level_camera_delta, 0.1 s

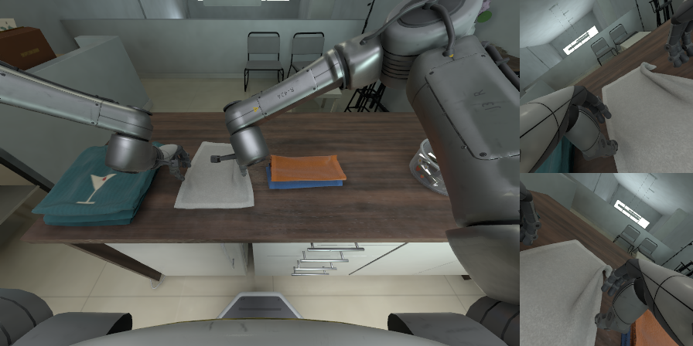R -60 457 430, -7 99 8, -8 -9 99, 42, tips 14 22 134, 25 80 135, 7 80 135, -11 80 131. L -268 461 412, 5 100 8, 3 8 -100, 42, tips 14 -22 134, 25 -80 136, 7 -80 135, -11 -80 131. Base. Head 0 49. Camera 1380, 0 75 66, 100 0 0

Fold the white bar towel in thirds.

R499505489499502500501t500500500i500501500m500500500 L493503506500505499500t500501500i500499499m500500500r500500501 B500500500 E500500
